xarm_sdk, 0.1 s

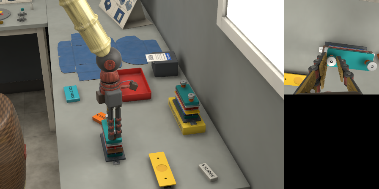R 510 -28 112, 0 0 -100, -18 98 0, 26. Base. Camera 361 -1373 1059, 16 84 -51, 98 -19 -1
arm.set_servo_cartesian([510.0, -27.7, 112.5, 180.0, 0.2, -169.6])
arm.set_gripper_position(166)
base.move(0.0, 0.0, 0.0)

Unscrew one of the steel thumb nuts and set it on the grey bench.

arm.set_servo_cartesian([510.4, -27.7, 112.0, 180.4, 0.4, -147.1])
arm.set_gripper_position(124)
base.move(0.1, 0.0, 0.0)
